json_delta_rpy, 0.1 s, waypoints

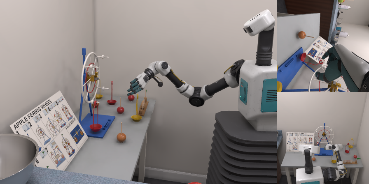R 631 -286 225, 82 2 -57, -3 100 0, 31, tips 15 15 124, 15 78 125, 6 44 74, -10 40 66, -22 39 59. Base. Camera 604 1148 738, -2 -94 -34, -100 0 4

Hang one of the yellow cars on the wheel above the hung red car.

{"arm": {"position": {"x": -61.7, "y": -65.7, "z": -5.8}, "rotation": {"roll": 0.5, "pitch": 0.0, "yaw": -1.4}, "thumb": {"thumb_x": 0.5, "thumb_y": -0.8, "thumb_z": -0.1}, "index": {"index_x": 0.0, "index_y": 0.5, "index_z": 0.1}, "middle": {"middle_x": 0.8, "middle_y": -0.3, "middle_z": -1.4}, "ring": {"ring_x": -0.1, "ring_y": 0.6, "ring_z": -0.5}, "little": {"little_x": 0.2, "little_y": 0.0, "little_z": 0.0}}}
